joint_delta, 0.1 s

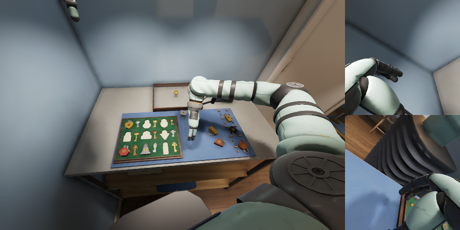R joints 60 68 -67 100 150 -103 -74, 371 -252 77, 0 1 -100, -82 58 1, 66, tips 13 0 104, 20 78 105, 6 79 105. L joints 150 42 -102 83 132 -100 100, 479 27 515, 13 15 -98, -98 -10 -15, 81, tips 13 10 103, 18 -89 104, 3 -90 105. Torso joints 289. Base. Head -22 45. Camera 110 -33 564, 60 -27 -76, -38 -93 3

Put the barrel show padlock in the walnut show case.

R508516485480529386418501t500500500i500500500m500500500 B500500500
